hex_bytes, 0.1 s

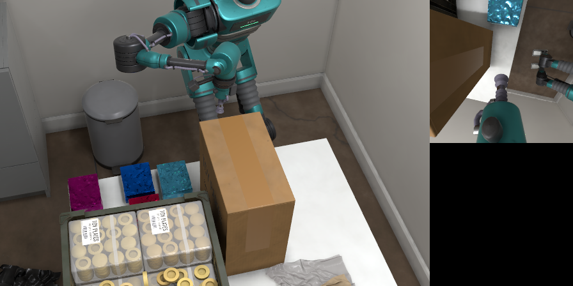R 25 1307 1258, -8 98 -18, -59 10 80, 40. Camera 1558, 1 76 66, 100 -1 0

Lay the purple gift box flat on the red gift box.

8EF863879813837817000
